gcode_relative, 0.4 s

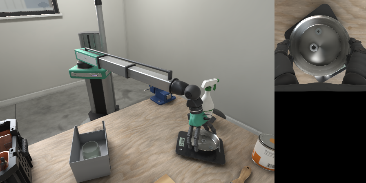R 755 951 50, 22 26 -94, 76 -65 0, 126, tips 19 -80 143, 18 77 145, -18 73 145, -18 -78 143. Camera 1403 780 642, -87 -19 -46, -19 98 -5

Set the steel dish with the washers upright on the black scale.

G91 G1 X0.0 Y0.0 Z0.0 A0.0 B0.0 C0.0 S125.7
M100 (thumb) 1.7 -19.6 -8.3
M100 (index) -1.5 32.2 -9.5
M100 (middle) -1.5 25.0 -5.5
M100 (ring) -1.5 -22.8 -6.5
